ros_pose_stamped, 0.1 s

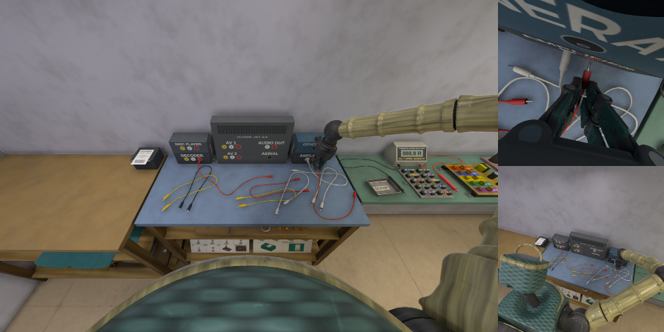R 748 -366 54, 10 0 -100, 0 -100 0, 11. Base. Head 0 46. Camera 131 -1 683, 70 0 -72, 0 -100 0
pose: {position: {x: 0.7483, y: -0.3664, z: 0.0537}, orientation: {x: 0.999, y: -0.001, z: 0.049, w: 0.002}}
gripper: {position: 0.0110}
base: {forward: 0.0000, left: 0.0000, turn_left: 0.000}
head: {pan: -0.003, tilt: 0.801}

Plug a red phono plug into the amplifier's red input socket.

pose: {position: {x: 0.7560, y: -0.3669, z: 0.0529}, orientation: {x: 0.999, y: -0.001, z: 0.053, w: 0.002}}
gripper: {position: 0.0000}
base: {forward: 0.0001, left: 0.0000, turn_left: 0.000}
